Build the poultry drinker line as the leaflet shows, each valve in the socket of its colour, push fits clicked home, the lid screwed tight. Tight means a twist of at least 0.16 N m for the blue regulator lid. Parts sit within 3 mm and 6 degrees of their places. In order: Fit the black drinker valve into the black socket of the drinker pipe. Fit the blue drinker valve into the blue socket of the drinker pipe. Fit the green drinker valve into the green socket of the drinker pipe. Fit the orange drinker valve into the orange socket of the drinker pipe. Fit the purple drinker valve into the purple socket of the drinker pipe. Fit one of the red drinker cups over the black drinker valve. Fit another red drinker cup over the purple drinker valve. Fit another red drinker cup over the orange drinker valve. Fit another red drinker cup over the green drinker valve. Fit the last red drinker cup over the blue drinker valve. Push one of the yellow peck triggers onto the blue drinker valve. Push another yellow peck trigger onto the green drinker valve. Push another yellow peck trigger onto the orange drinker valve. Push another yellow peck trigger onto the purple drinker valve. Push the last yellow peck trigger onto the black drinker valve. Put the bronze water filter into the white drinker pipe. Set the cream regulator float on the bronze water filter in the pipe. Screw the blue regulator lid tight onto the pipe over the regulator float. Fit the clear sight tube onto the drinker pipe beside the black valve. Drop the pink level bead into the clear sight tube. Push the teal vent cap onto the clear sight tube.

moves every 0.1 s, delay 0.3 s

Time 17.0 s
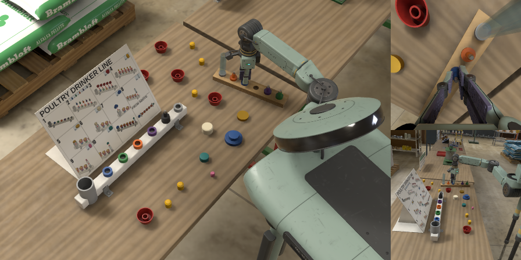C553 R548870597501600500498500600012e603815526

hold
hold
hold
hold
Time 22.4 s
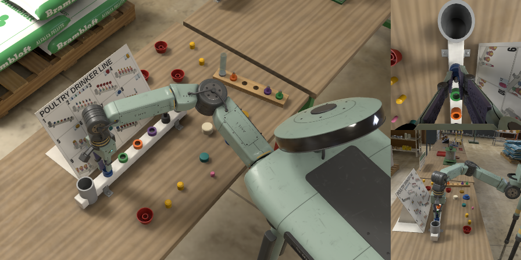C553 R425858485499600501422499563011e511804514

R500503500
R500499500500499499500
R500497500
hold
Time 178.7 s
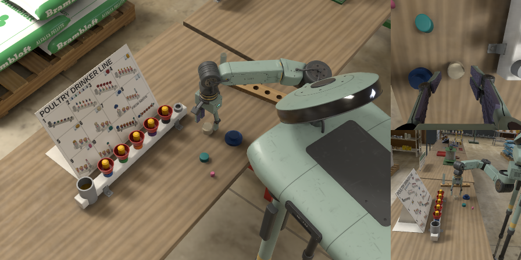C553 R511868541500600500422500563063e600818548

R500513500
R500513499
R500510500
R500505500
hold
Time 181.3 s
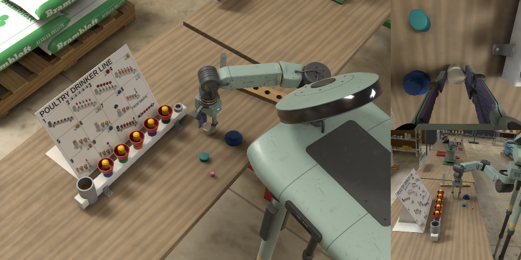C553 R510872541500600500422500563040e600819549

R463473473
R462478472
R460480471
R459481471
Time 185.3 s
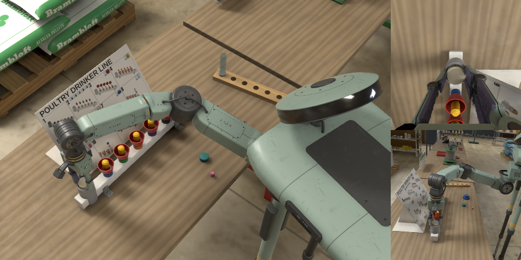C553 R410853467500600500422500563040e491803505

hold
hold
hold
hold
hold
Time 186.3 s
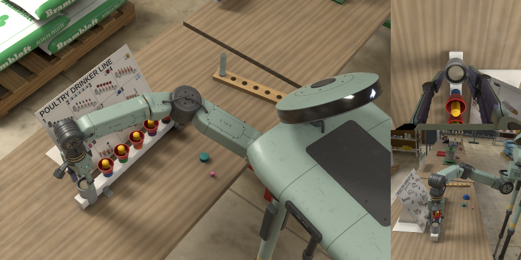C553 R410853467500600500422500563053e491803505

R539483519
R547488525
R550493525
R552497526
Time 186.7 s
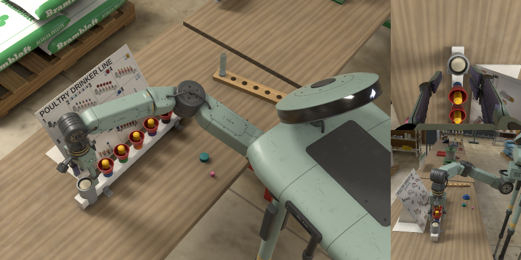C553 R416846469500600500422500563060e495799510

R552499526
R551501526
R551503525
R550505525
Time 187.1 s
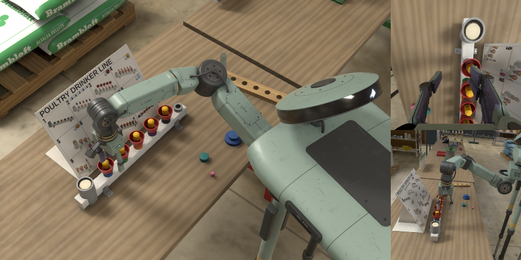C553 R436843480499600500422499563060e512794528

R550506525
R550506525
R551507526
R550508525
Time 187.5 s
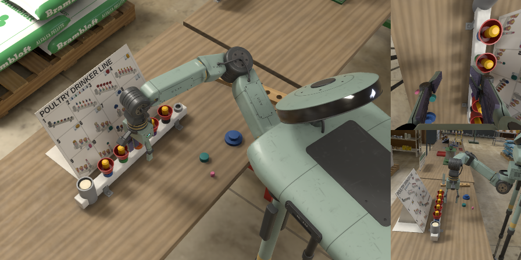C553 R458844492499600500422499563060e534794541

R551509526
R551509526
R551510525
R550512525
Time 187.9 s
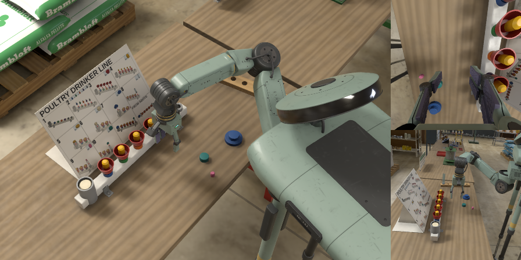C553 R479847503499600500422499563060e557797549

R549512525
R550514526e563514486
R549515525e564509479
R548517524e559514476
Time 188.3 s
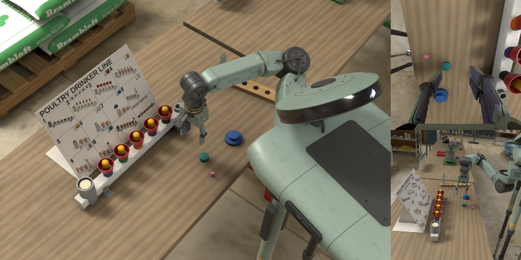C553 R501851514499600500422500563060e582805550

R545518522
R537520519e543516476
R529521515e535502475
R518519509e521498483
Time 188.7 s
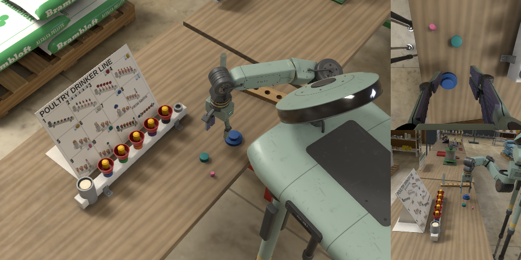C553 R522857525500600500422500563060e610811543

R507514504
R501508501
hold
hold
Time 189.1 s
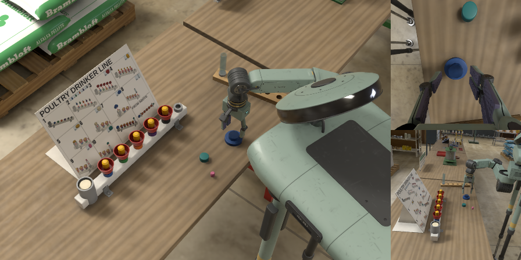C553 R535866531500600500422500563060e625815533

hold
R500507500
R499514500
R499515500
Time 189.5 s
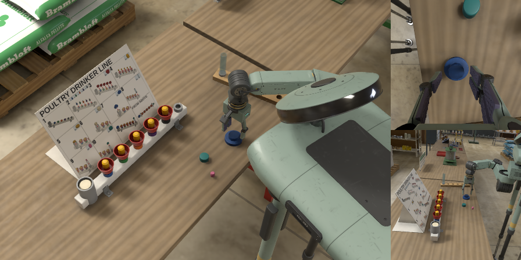C553 R535868531500600500422500563060e625816533

R500511500
hold
R500501500
R500500500500500500467
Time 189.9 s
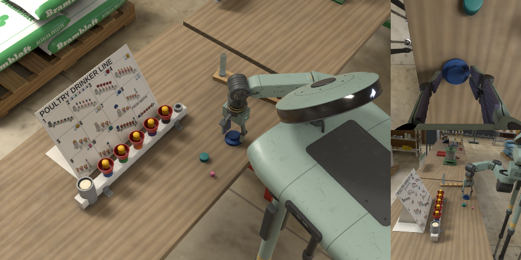C553 R535873531500600500422500563060e625818534

hold
hold
hold
hold
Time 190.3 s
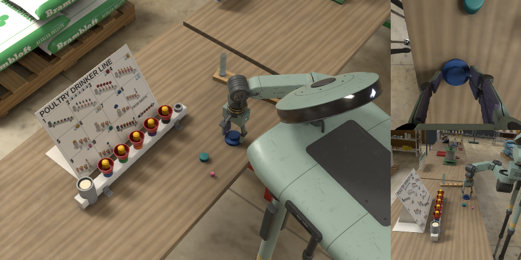C553 R535874531500600500422500563057e625819534

hold
hold
hold
hold
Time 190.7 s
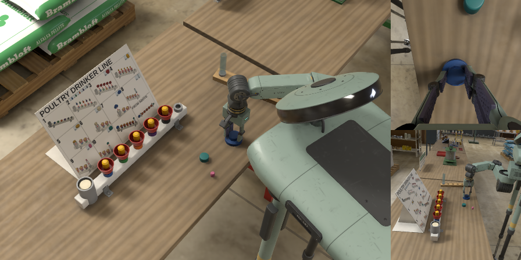C553 R535874531500600500422500563038e625819534

hold
hold
hold
R498490499
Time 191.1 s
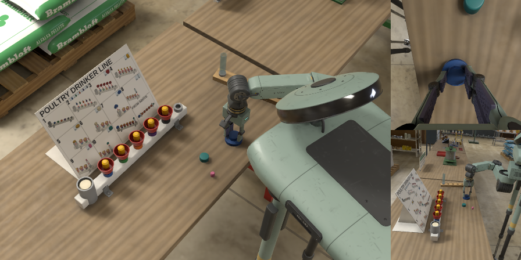C553 R535874531500600500422500563037e625819534

R494479497
R482471491
R469469485
R461473480
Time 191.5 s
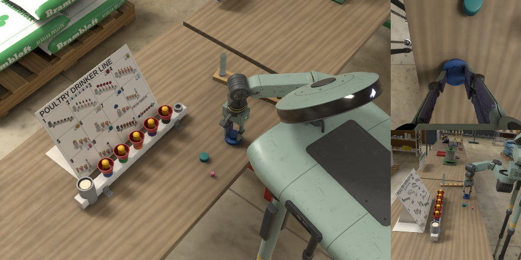C553 R534871531500600500422500563037e625818534

R457476478
R455480478
R454482477
R455484477500500501500
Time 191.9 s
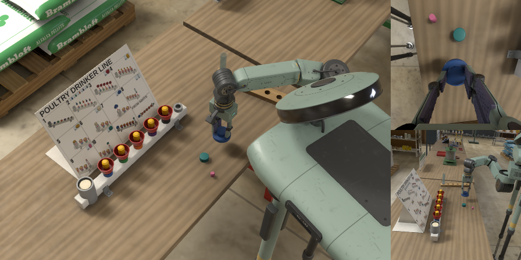C553 R521859524501600500422501563037e611808541

R455485477e443495512
R455486477e442499509
R453488476
R453488476e442495499
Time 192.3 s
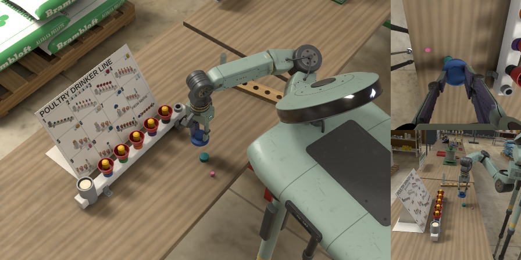C553 R501851514501600501422500563037e587797547

R454488477e442504498
R453490477e445500493
R453491477
R452490475
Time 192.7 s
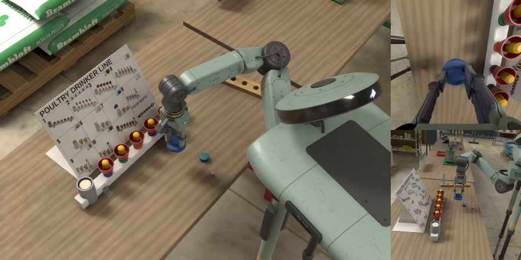C553 R481845503501600500422500563037e561795548

R453492476
R453492477
R453493477
R453494477
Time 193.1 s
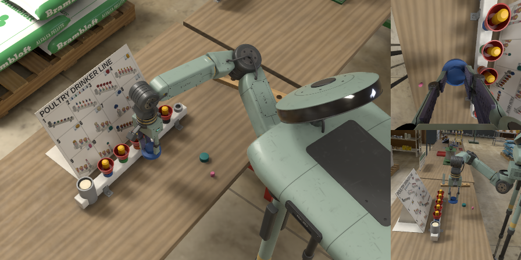C553 R461841492501600500422501563037e538793542

R451495476
R452497477
R452498477
R452501477
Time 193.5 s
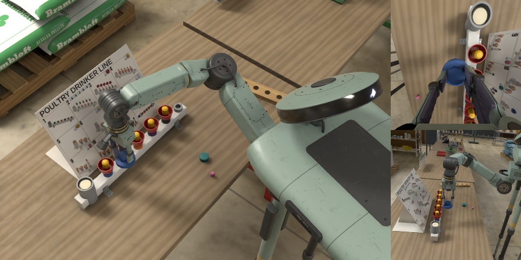C553 R440838482501600500422501563037e517792531

R455504478
R463510483
R474515489
R486516495
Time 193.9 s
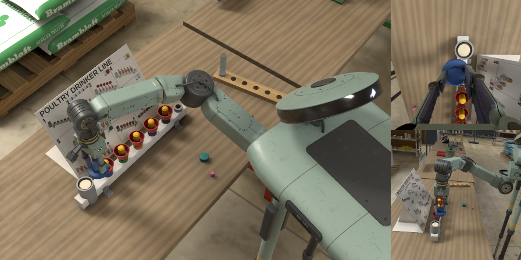C553 R420838471501600500422501563037e500794514

R496514500
R499508502
hold
hold
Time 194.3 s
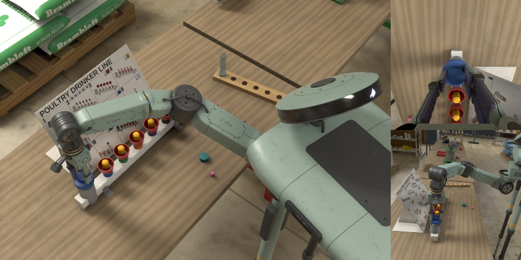C553 R410844466500600500422500563037e491799503

R501500500
hold
hold
R499504500
R499509500
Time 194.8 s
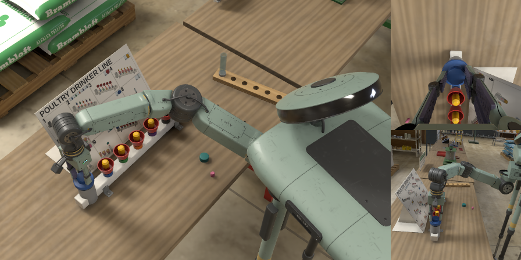C553 R410845466500600500422500563037e491800504

R500510500
R500508500
R500504500
hold
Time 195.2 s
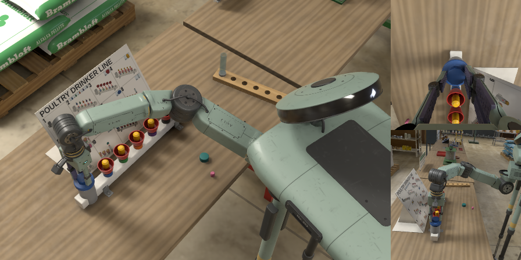C553 R410847466500600500422500562037e491800504

hold
R500501500
R500503500500504500500
R500502500500522500500
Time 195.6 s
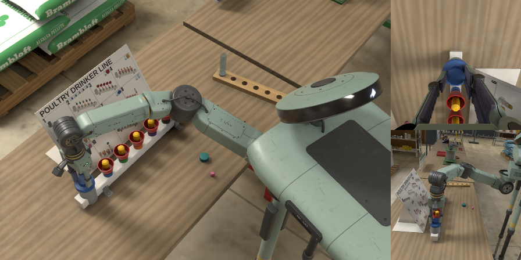C553 R410849466500600500422500563037e491801505

R500502500500542500500
R500502500500552500500
R500502500500553500500
R500502500500555500500
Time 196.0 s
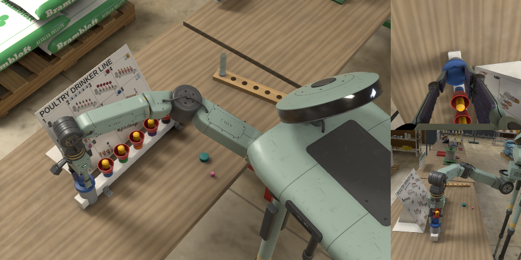C553 R410849466500600500438500578037e491801504

R500502500500554500500
R500502500500555500500
R500502500500555500500
R500502499500554500500e501498499
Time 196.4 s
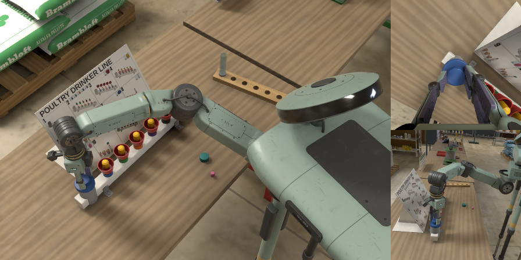C553 R410849467500600500512500599037e492799504

R500502499500553500500e500502501
R500502500500553500500
R500502500500555500500
R500502499500554500500e499502501
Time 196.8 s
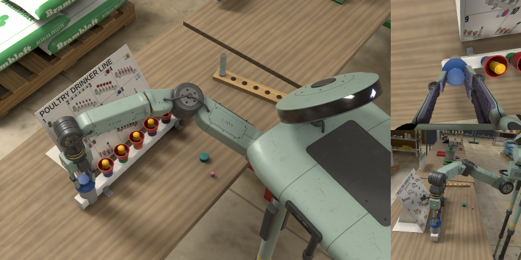C553 R410850467500600500580500561037e492797503

R500501499500554500500
R500501499500554500500
R500501499500549500500
R500501499500532500500
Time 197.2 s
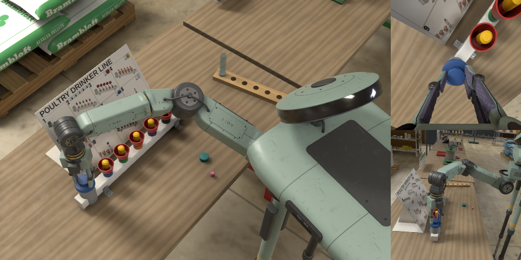C553 R410850467500600500599500484037e492796503

R500501499500511500500
R500501499500502500500
hold
R500501499500500500512
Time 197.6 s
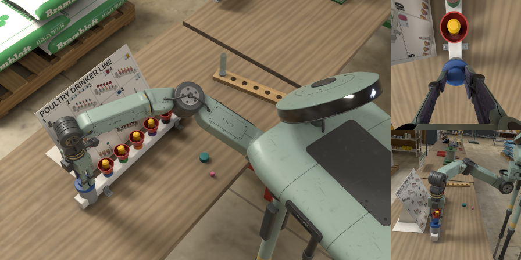C553 R410850467500600500574500433037e493794503

hold
hold
hold
R500500501500496500500
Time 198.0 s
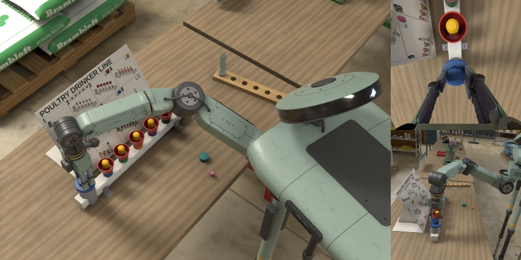C553 R410850466500600500573500432040e493794503

R500500501500477500500
R500500500500457500500
R500500500500447500500
R499500500500446500500
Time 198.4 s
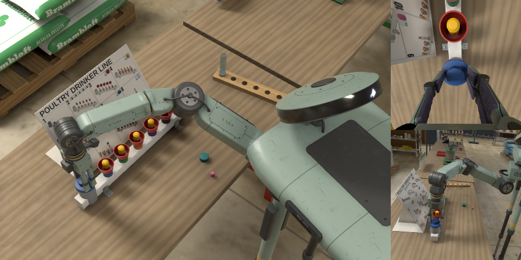C553 R410850466500600500578500437049e493795503

R499500501500446500500
R500500500500446500500
R500500500500446500500
R500501500500446500500
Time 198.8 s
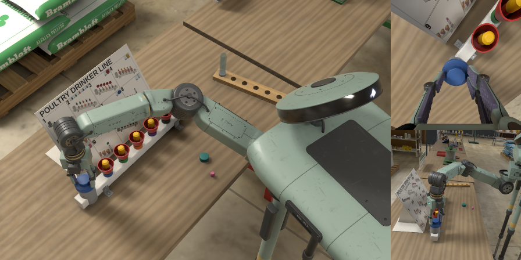C553 R410850466500600500600500509049e492797504

R500500500500446500500
R500500500500446500500
R500500500500447500500
R500500500500446500500
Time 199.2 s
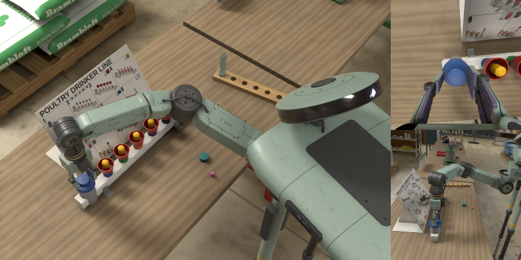C553 R410850466500600500562500578049e491800504

R500500500500447500500
R500500500500445500500
R500500500500446500500
R500500500500446500500
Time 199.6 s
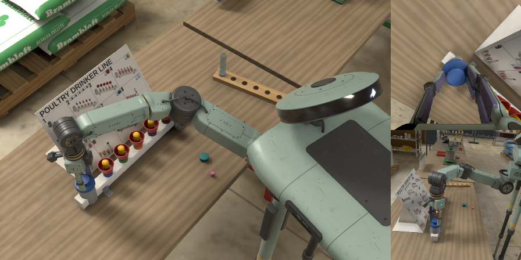C553 R410850466500600500486500599049e490803505

R500501500500446500500
R500500500500446500500
R500500500500445500500
R500500500500446500500
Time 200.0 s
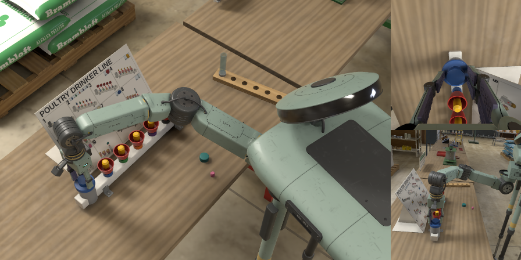C553 R410850466500600500419500559049e490805505

R500500500500446500500
R500500500500447500500
R500500500500446500500
R500500500500447500500
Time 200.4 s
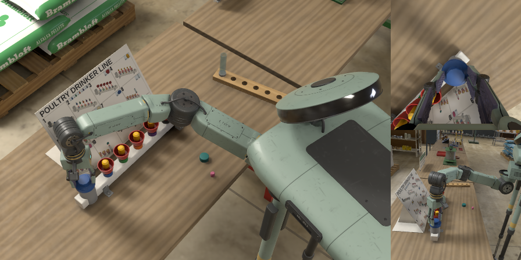C553 R410850466500600500402500482049e489807506

R500500500500445500500
R500500500500446500500
R500500500500446500500
R500500500500451500500
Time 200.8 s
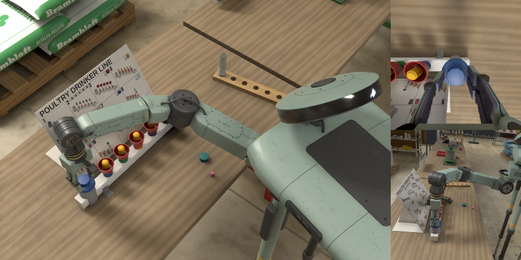C553 R410850467500600500445500417049e489808506

R500500499500468500500
R500500499500488500500
hold
R500500500500500500478
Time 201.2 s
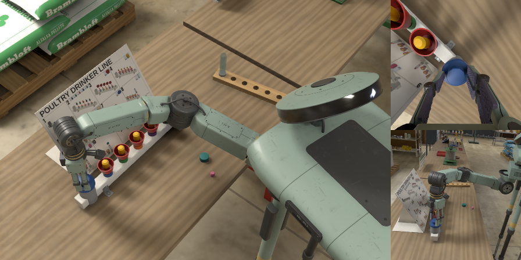C553 R410850467500600500516500401049e489809506

hold
hold
hold
hold
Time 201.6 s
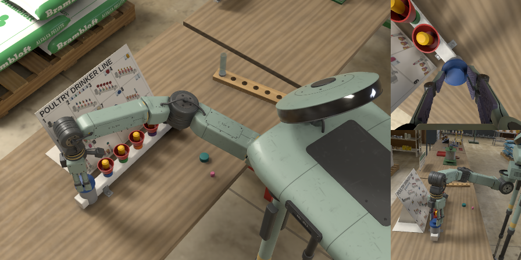C553 R410850466500600500521500402047e489810506

hold
hold
hold
R500501500500504500500
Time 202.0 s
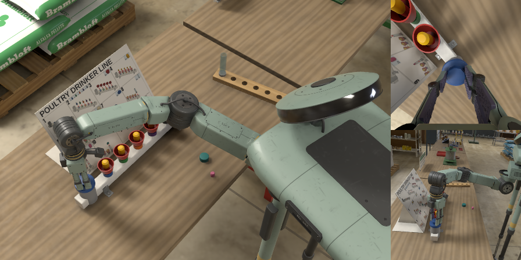C553 R410850467500600500520500402038e489810506

R500501500500523500500
R500500500500543500500
R500500499500553500500
R500500499500554500500
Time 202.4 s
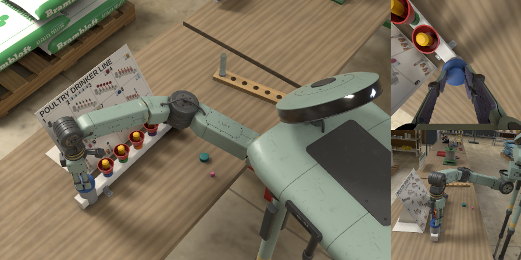C553 R410850467500600500514500401037e489810506

R500500499500554500500
R500500499500554500500
R500500499500555500500
R500500499500554500500
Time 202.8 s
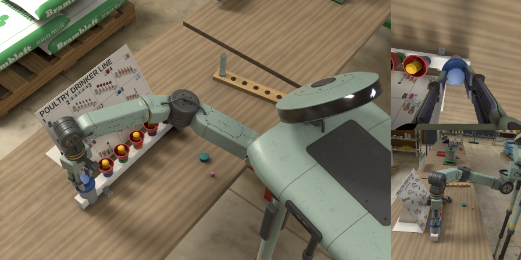C553 R410850467500600500441500419037e489808506

R500500499500556500500
R500500499500554500500
R500500499500556500500
R499500499500554500500e500499498
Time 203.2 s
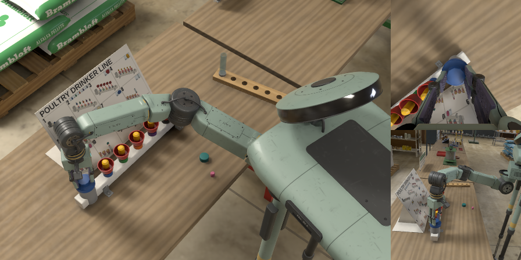C553 R410850467500600500401500487037e490807506

R499500499500554500500
R499500499500554500500
R499500499500556500500
R499500499500555500500
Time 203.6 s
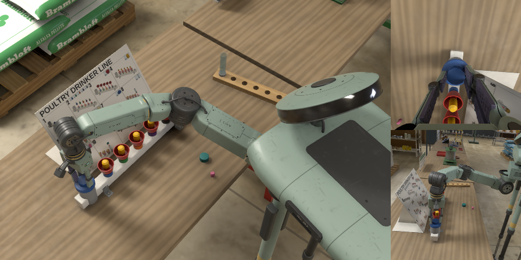C553 R410850467500600500423500564037e490805506

R499500499500555500500
R499499500500555500500
R499499500500554500500
R499499500500554500500
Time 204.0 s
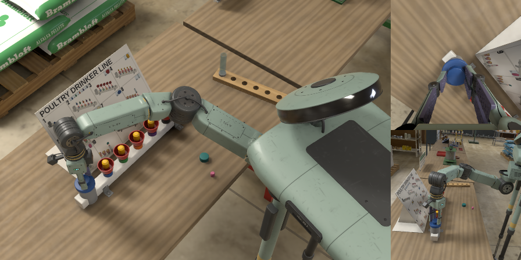C553 R410850466500600500495500600037e490803505

R499499500500554500500
R499499500500555501500
R499499500500555501500
R499499500500555500500
